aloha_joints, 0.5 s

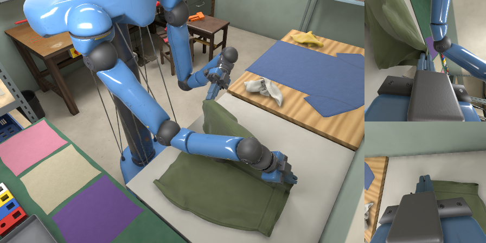R joints -4 41 75 22 -73 -3, 785 -86 325, 62 40 -68, 26 -92 -30, 3. L joints 5 1 141 72 -106 14, 381 38 399, 15 -90 -40, -52 -42 74, 3. Torso joints 611. Base. Camera 755 -623 1047, -43 54 -72, 80 60 -3
[0.089, 0.018, 2.459, 1.251, -1.851, 0.252, 0.04, -0.072, 0.712, 1.301, 0.379, -1.272, -0.044, 0.03, 0.611, 0.000, 0.000, 0.000]

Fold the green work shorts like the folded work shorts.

[-0.153, 0.111, 2.420, 1.116, -1.828, 0.482, 0.00, 0.016, 0.701, 1.278, 0.490, -1.280, -0.146, 0.00, 0.611, 0.000, 0.000, 0.000]
